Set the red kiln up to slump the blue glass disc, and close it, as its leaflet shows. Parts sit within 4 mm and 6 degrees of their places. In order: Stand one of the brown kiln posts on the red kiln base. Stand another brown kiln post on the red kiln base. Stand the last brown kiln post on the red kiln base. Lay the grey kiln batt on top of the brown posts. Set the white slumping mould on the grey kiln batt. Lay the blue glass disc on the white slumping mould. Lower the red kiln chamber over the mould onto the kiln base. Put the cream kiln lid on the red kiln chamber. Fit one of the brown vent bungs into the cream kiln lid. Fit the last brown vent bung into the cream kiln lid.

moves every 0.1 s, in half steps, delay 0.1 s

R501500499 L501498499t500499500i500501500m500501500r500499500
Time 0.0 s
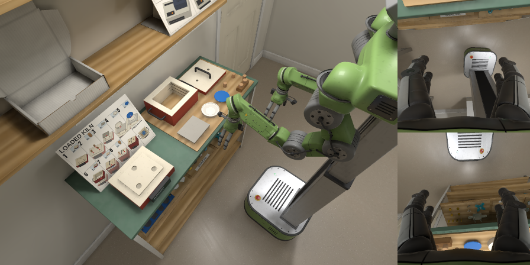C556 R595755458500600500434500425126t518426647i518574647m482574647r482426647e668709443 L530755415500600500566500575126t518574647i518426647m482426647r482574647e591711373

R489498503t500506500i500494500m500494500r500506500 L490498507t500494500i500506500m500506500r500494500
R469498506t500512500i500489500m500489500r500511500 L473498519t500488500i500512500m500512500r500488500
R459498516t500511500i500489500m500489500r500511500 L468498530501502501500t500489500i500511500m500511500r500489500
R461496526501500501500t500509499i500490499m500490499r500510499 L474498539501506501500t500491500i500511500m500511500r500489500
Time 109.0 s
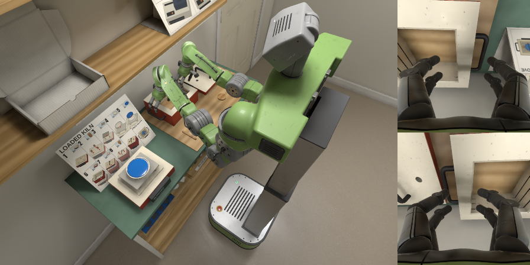C556 R463747512479597515441500419052t518466647i518534647m482534647r482466647e537708461 L432748468479597514442500419082t519549647i518451647m482451647r482548646e489701398

R490512504500498500500 L490512504t500496500i500512500m500512500r500488500
R496514501 L493512502t500494500i500510500m500505500r500495500
R499516499 L497516500t500492500i500505500m500505500r500495500
R500518497 L500518497t500491500i500503500m500504500
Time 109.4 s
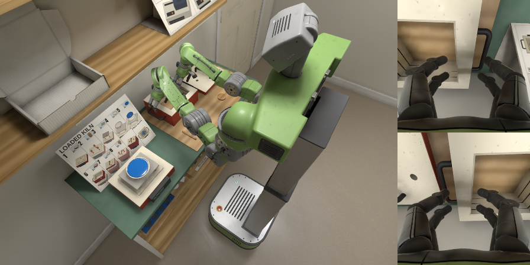C556 R461750513479597515442500419052t518466647i518534647m482534647r482466647e536708461 L430751470479597515442500419063t519543647i518464647m482462647r482537646e488701398

R500520497 L501518499t500499500i500505500m500505500r500495500
R501520499 L501518499t500495499i500512498m500513498r500488498
R501518499 L501518499t500499500i500501500m500501500r500499500
R501514499 L501516496t500492499i500505499m500506499r500494499
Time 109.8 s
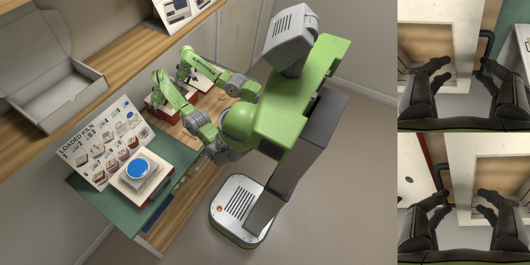C556 R461755513479597515442500419052t518466647i518534647m482534647r482466647e537710461 L429755470479597515442500419048t519536647i518472646m482471646r482529646e488703398

R500512497 L501512496t500498500i500494501m500494501r500505501
R503508497 L503510497
R503506497 L503508497
Lm500498500
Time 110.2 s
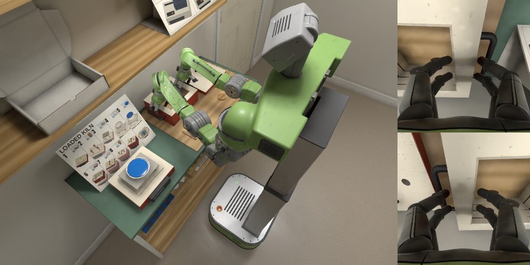C556 R461757513479597515442500419052t518466647i518534647m482534647r482466647e537711461 L430758470479597515442500419050t519533646i518467647m482467647r482532646e489705398

hold
Lr500501500
L501498499
Rt500503500i500497500m500497500r500503500 Lt500497500i500503500m500503500r500497500
Rt500508500i500492500m500492500r500508500 Lt500492500i500509500m500509500r500491500
Rt500512500i500488500m500488500r500512500 Lt500488500i500512500m500512500r500488500
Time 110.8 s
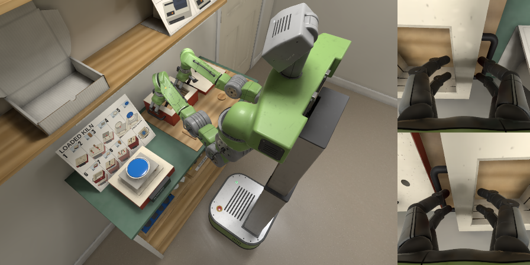C556 R461758513479597515442500419049t518468647i518532647m482532647r482468647e537711461 L430758470479597515442500419048t519532647i518468647m482467647r482532647e489705398

Rt500512500i500488500m500488500r500512500 Lt500489500i500512500m500512500r500488500
Rt500507498i500489497m500489497r500511497 Lt500493498i500510497m500510497r500490497
R501500499t500515494i500477491m500477491r500522491 Lt500484494i500523491m500523491r500477491
R501500499t500524488i500465482m500465482r500534482 Lt500475488i500535481m500535482r500465482
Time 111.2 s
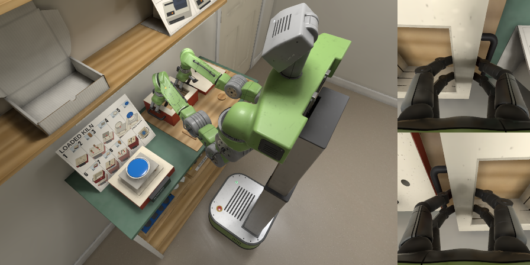C556 R461758513479597515442500419031t518477647i518524647m482524647r482477647e537712461 L430758470479597515442500419031t519523647i518477647m482477647r482523647e489705398

Rt500525489i500465483m500465483r500535483 Li500535481m500535482r500465482
R503494497t500525488i500464481m500464481r500536481 L501492499t500475489i500536482m500536482r500464482
R503478497i500463481m500463481 L503476497t500475489i500536482r500464482
R507458493 L507458493
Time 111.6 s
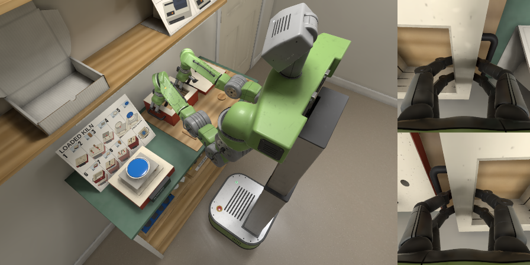C556 R461758513480597515442500418029t518478646i518523646m482523646r482478646e537711461 L430758470479597514442499419028t519522646i518478646m482478646r482522646e489704398

R519442483 L519442483
R536436465 L538436467
R556430442e533504471 L556430442
R562428427 L562428427
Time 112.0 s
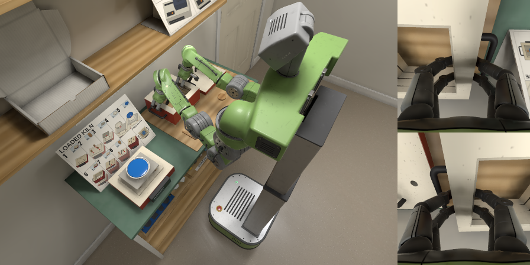C556 R467749508479597515442500419029t518478646i518523646m482523646r482478646e543711457 L436749464479597515442500419028t519522646i518478646m482478646r482522646e494704392

R559434416 L559434416
R552446409 L552446409e537512439
R536450402 L538450403e529522442
R524452398 L524452398
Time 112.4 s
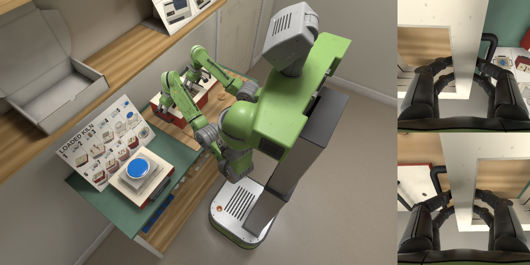C556 R478739490479596515442500419029t518478646i518522646m482523646r482478646e553711446 L447738446478596515442500419028t519522646i518478646m482478646r482522646e503707378

R505458394 L505458394
R487460393 L487460393
R466466395e493478485 L464466396e485534475
R447470399 L447470402e474526483
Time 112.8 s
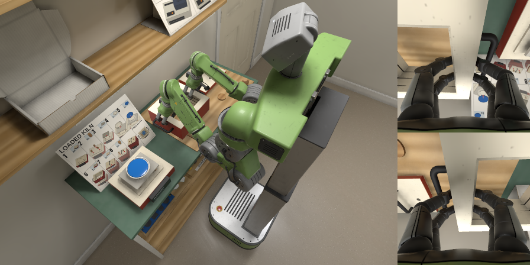C556 R476733469479597515442500419028t518478646i518522646m482523646r482478646e555708439 L444733425479596515442500419028t519522646i518478646m482478646r482522646e505711368

R433472408e442484483 L435472409e471494484
R429470412e432484481 L429470412e470476482
R429468415 L429468415e460484487
R431462416 L429462418e453484491
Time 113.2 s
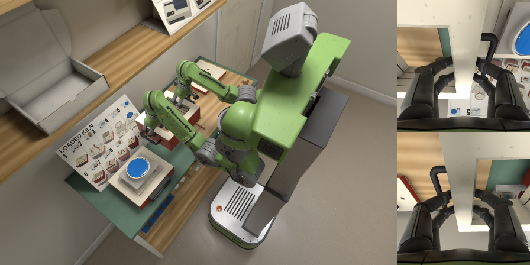C556 R460729450480597515442501419028t518478646i518522646m482522646r482478646e542704435 L429729407479597515442500419028t519522646i518478646m482478646r482522646e499710365

R432460418 L431458419
R432458421 L432458421
R432462418 L432460418
R435466415 L435462415
